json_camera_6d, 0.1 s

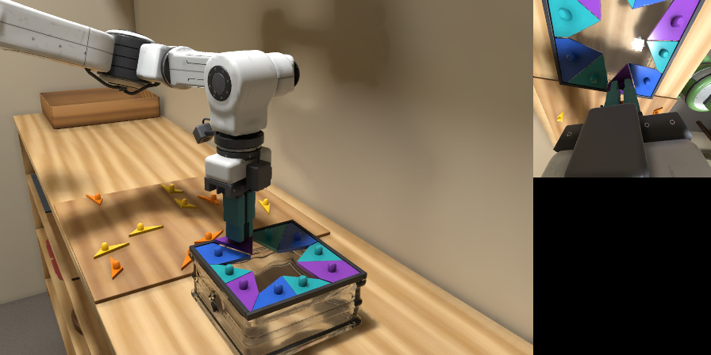R -41 79 700, -2 93 36, -60 28 -75, 11. Base. Camera 440, 2 -93 -37
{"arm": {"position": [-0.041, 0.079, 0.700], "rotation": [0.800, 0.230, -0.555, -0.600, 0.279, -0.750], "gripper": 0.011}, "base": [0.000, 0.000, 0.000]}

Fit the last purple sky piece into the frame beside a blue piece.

{"arm": {"position": [-0.042, 0.082, 0.701], "rotation": [0.800, 0.230, -0.555, -0.600, 0.279, -0.750], "gripper": 0.000}, "base": [0.000, 0.000, 0.000]}
